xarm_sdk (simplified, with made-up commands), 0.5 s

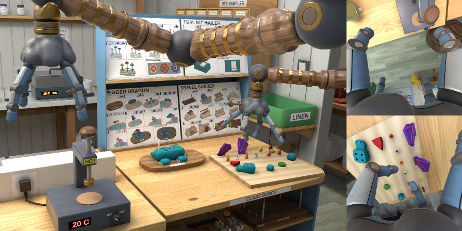R 480 -488 983, 2 1 -100, -14 -99 -1, 53, tips 0 -36 179, 146 0 157, 0 36 179, -146 0 157. L 676 449 1258, 0 0 -100, 0 -100 0, 195, tips 0 110 179, 110 0 179, 0 -110 179, -110 0 179. Base. Camera -66 1056 1490, 51 -82 -26, -84 -54 4
right.set_servo_cartesian([480.1, -487.8, 982.8, -179.4, -1.3, -8.3])
right.set_gripper_position(229)
right.move_thumb(0.0, -35.9, 178.6)
right.move_index(146.3, 0.0, 157.1)
right.move_middle(-0.2, 36.4, 179.1)
right.move_ring(-145.8, 0.2, 157.4)
left.set_servo_cartesian([675.6, 448.6, 1257.6, -180.0, 0.2, 0.0])
left.set_gripper_position(850)
left.move_thumb(0.0, 109.8, 178.8)
left.move_index(109.7, 0.0, 178.8)
left.move_middle(0.0, -109.8, 178.8)
left.move_ring(-109.8, 0.0, 178.8)
base.move(0.0, 0.0, 0.0)

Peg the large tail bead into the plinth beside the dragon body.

right.set_servo_cartesian([397.3, -538.7, 982.5, -179.6, -2.3, -5.4])
right.set_gripper_position(228)
right.move_thumb(0.0, -36.0, 178.6)
right.move_index(145.6, 0.0, 157.0)
right.move_middle(-0.2, 36.6, 179.1)
right.move_ring(-145.9, 0.2, 157.3)
left.set_servo_cartesian([675.1, 448.6, 1257.5, -179.9, 0.1, 0.0])
base.move(0.0, 0.1, 0.0)
